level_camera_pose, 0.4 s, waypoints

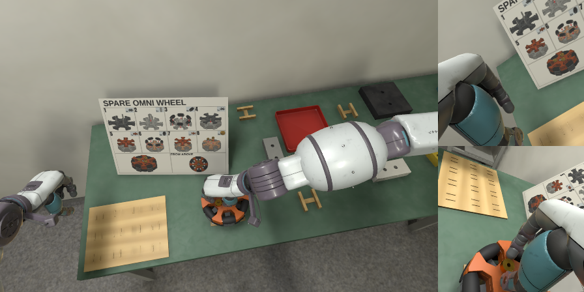R -25 801 273, -4 100 1, -94 -4 35, 11, tips 20 37 154, 25 81 155, 9 55 88. L -438 698 242, 0 100 0, 13 0 -99, 14, tips 21 -34 153, 23 -82 155, 8 -54 93. Base. Camera 1687, -3 86 51, 100 3 0
R494700318496600501406496535011t500500500i500500500m500500500 L391674311500600500513500401014t500500500i500500500m500500500 B500500500

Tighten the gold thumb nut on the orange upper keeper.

R494700318496600501406496535000t485511499i514490499m500500499
